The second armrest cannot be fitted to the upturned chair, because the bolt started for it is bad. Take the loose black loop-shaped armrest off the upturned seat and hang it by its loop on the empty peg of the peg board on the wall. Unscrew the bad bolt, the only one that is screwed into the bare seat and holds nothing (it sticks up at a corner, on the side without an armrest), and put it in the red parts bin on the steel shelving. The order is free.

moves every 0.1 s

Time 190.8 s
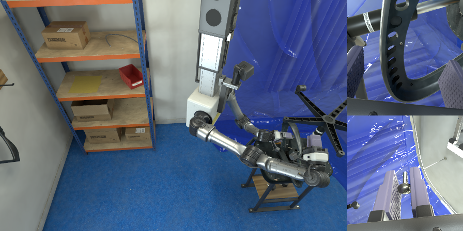C546 R654688403506451587497413451015e607754418 L702810496598520507479591537094e643840564

R480490496516464498500e511482518
R482494493516466500500e514493518
R485499491515469502500e517505519
R487503489513473503500e517513521
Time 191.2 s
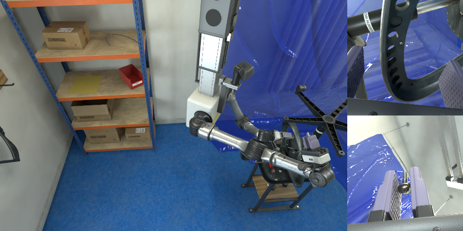C546 R647687400467432566527427437015e613750426 L702810496598520507479591537094e643840563

R489507488511476504500e516518522
R491511487510479504500e515519523
R493515486509481505500e514518524
R495519486508482505500e512518523
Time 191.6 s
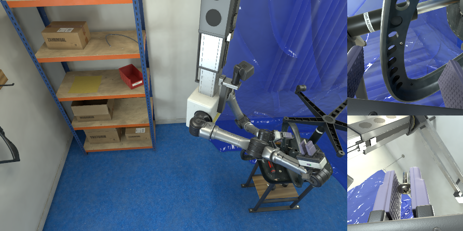C546 R643692394455421542551439440015e619758436 L702810496598520507479591537094e643840563

R497523487507483505500e510519521
R500528487507485506500e509520520
R502533488506487506500e507519520
R505537491506488505500e506519519
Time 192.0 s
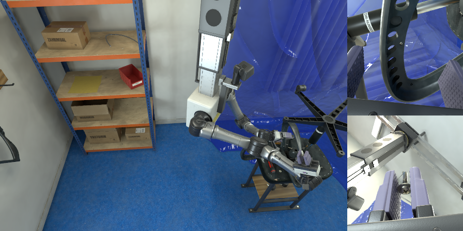C546 R643705389455414524568449447015e623766444 L702810496598520507479591537094e643840563

R507539493505490505500e504519516
R508539497504492504500e503518513
R508536499503494503500e501516512
R507532501502495503500e502512509
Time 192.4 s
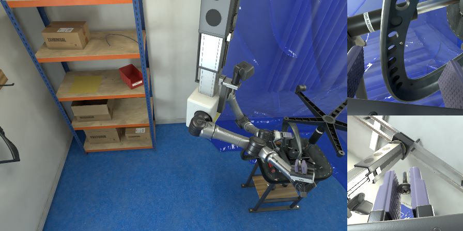C546 R646722388458410514577457453015e625774451 L702810496598520507479591537094e643840563

R506525502501497502500
R505517502501498501500
R503509501500499501500
hold
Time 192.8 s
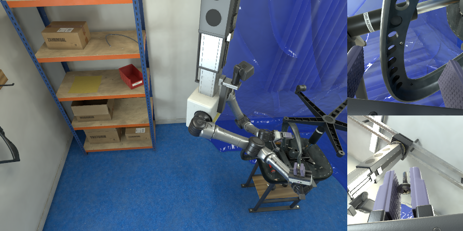C546 R648728388460409512579459455015e625778453 L702810496598520507479591537094e643840563

hold
R500500500
hold
R499500500
R494502501499500499500 L503500501
R487504503496501498500e497511502 L507500501
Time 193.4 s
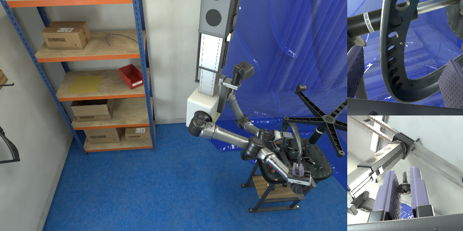C546 R646729389459410513579458455015e625778453 L703810496598520507479591537094e644840564

R475508507492501497500e495522501 L512500502
R464511509489501495500e492529500 L516500502
R458514510487501494500e489532496 L521500502
R455516509486501493500e484536491 L524500503
